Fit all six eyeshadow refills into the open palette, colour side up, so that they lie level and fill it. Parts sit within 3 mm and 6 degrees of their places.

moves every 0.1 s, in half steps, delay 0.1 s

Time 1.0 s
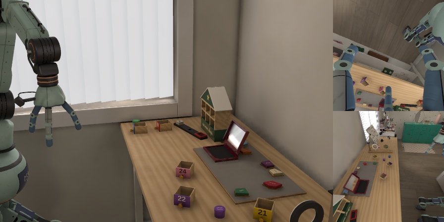C518 R408609524500600500486500599142t500418647i571541647m429541647e356521590

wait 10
R500504500
R500514500e502514501
R500528500e502528501
R500540500e504538501
R500548500e506540502
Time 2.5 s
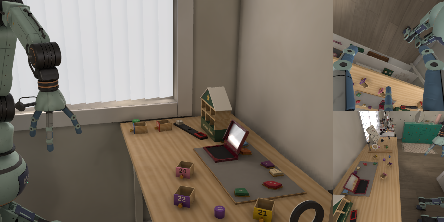C518 R408615524500600500486500599142t500418647i571541647m429541647e357526590

R500552500e506542502
R502546501e506542502
R502540501e505542504
R500540500e507542506
R500540500e507542506
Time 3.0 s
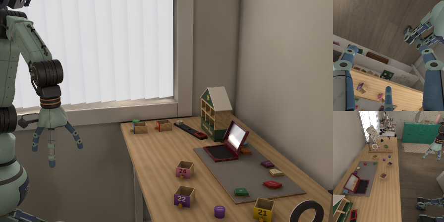C518 R409628524500600500486500599142t500418647i571541647m429541647e359538590

R500538500e507542506
R500538500e509544507
R500538500e509544507
R502538501e509544507
R500538500e509544507
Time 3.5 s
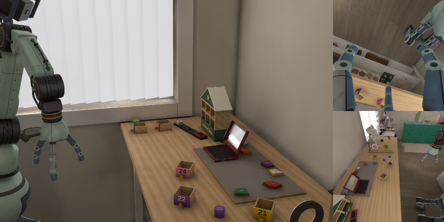C518 R409639524501600500486500599142t500418647i571541647m429541647e361550592

R498536499e508544508
R498524499e506540510
Re502524507
R498502499
hold
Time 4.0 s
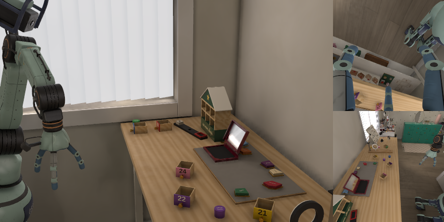C518 R408644524501600500486500599142t500418647i571541647m429541647e362558594

hold
hold
hold
B504498501
B513494502
B525488504
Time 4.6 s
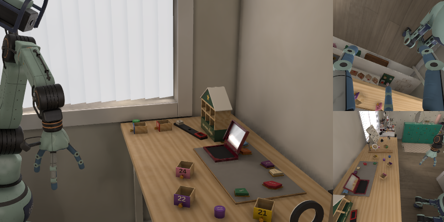C518 R409644524501600500486500599142t500418647i571541647m429541647e364558594

B537483506
B546479507
B551476508
B555474509
B557474509
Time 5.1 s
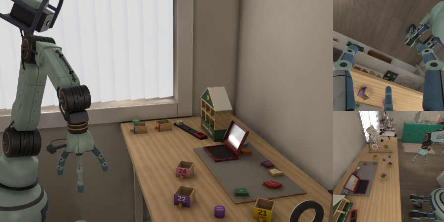C518 R435644519501600500483500599142t500418647i571541647m429541647e391558587

B555475509
B551476508
B544479507
B535484506
B524489504
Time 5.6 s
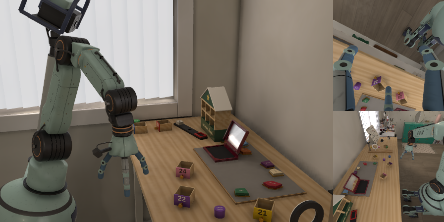C518 R468644513500600500480500598142t500418647i571541647m429541647e419558580

B511495502
hold
B500500500
hold
B503499500
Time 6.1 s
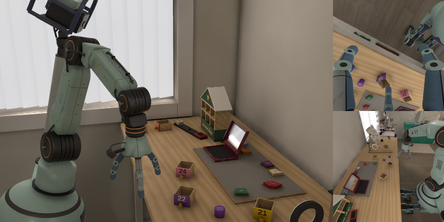C518 R473644512501600500480500598142t500418647i571541647m429541647e422558580

B504498501
B505498501
B505497501
B506497501
B507497501
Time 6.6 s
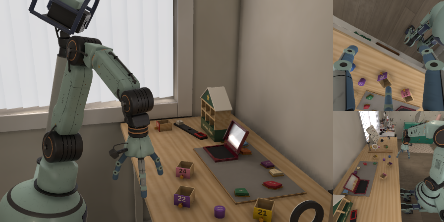C518 R475644512501600500479500598142t500418647i571541647m429541647e425558579

B507497501
B507496501
R500500500 B508496501
B509496501
B509496501
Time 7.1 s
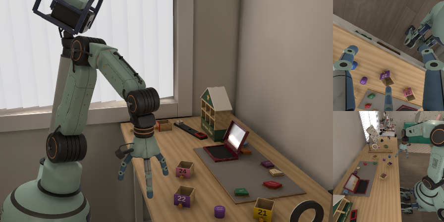C518 R480644511501600500479500598142t500418647i571541647m429541647e430558578

B509496502
B509496502
B510495502
B510495501
B509496501
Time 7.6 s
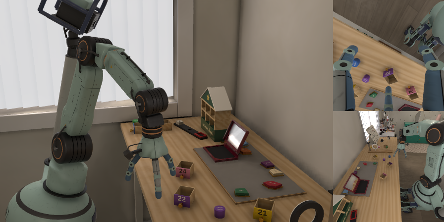C518 R486644510500600500478500598142t500418647i571541647m429541647e435558577

B509496501
B510496502
B510495502
B509495502
B508496501
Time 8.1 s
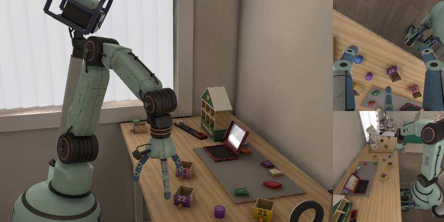C518 R492644510500600500478500598142t500418647i571541647m429541647e441558576

B508497501
B508497501
B507496501
B507496501
B506497501
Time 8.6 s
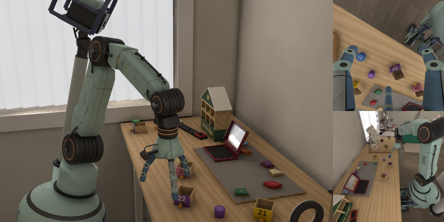C518 R497644509500600500477500597142t500418647i571541647m429541647e445558575

B505498501
B504498501
B504498501
B503499500
B502499500
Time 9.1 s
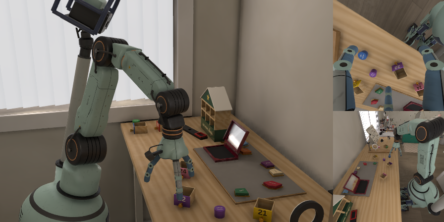C518 R500644509500600500477500597142t500418647i571541647m429541647e448558574

hold
hold
hold
hold
hold
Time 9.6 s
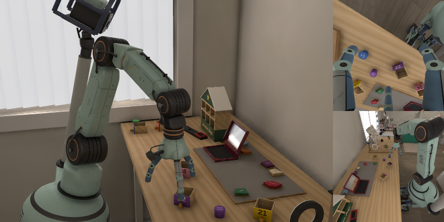C518 R501644509500600500477500597142t500418647i571541647m429541647e448558574

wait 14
R501498504t500512500i490494500m510494500
R503496511499502502500
R509494521499506502500t500510499i491495499m509495499
R512492530499508504500t500507499i491495499m509495499
R515488544499508504500t500506500i490495500m510495500
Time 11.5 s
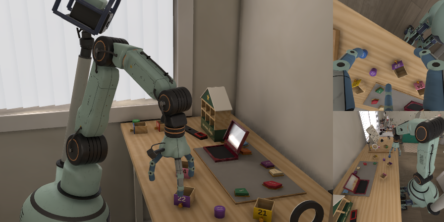C518 R502643512499600499480500598122t500431647i560534647m440534647e447557576

R518486555499508504500t500506500i490494500m510494500
R524486565499508504500t500506500i489494500m511494500
R527486574499508504500t500507500i490494500m510494500
R530486585501510504500t500508500i490494500m510494500
R531488592501510504500t500508500i490494496m510494496
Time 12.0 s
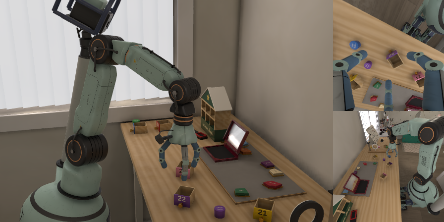C518 R508639529495600498488501599091t500441647i544526647m456526647e443556582

R533494592498510506500t500509500i490494492m510494492
R532498594499510504500t500509500i488493487m512493487
R532504594501508504500t500511497i491495490m509495490
R532510594501508504500t500512492i496498494m504498494
R532516594499510504500t500512489i498499498m502499498
